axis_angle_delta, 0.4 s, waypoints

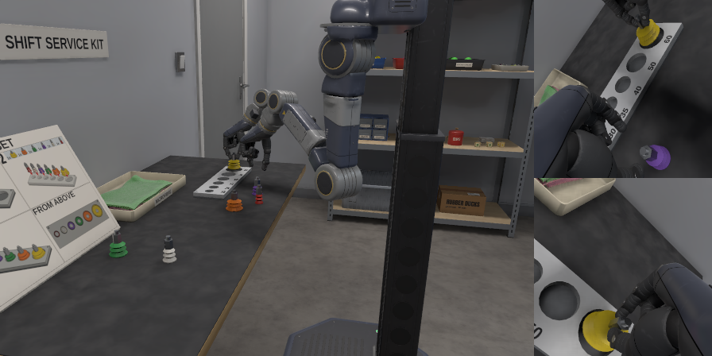R 494 -246 71, 0 0 -100, 99 14 0, 3, tips 16 35 124, 16 60 125, 7 45 63, -10 42 56, -22 41 51. L 352 -35 100, 0 0 -100, -86 51 0, 25, tips 15 -19 124, 15 -75 125, 6 -44 74, -9 -40 66, -21 -39 60. Base. Camera 34 1250 448, 21 -94 -28, -98 -22 1

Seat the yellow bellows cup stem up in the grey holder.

right position: 0.1 0.0 -1.9; rotation: -0.36 0.93 0.02 0.1; gripper: 0.0; thumb: 0.1 1.1 -0.4; index: 0.2 -1.2 -0.4; ring: 0.0 0.0 0.0; little: 0.1 0.0 0.0
left position: 0.0 0.0 0.0; gripper: 2.6; thumb: 0.0 0.0 0.0; index: 0.0 0.0 0.0; middle: 0.0 0.0 0.0; ring: 0.0 0.0 0.0; little: 0.1 0.0 0.0
base: 0.0 0.0 0.0
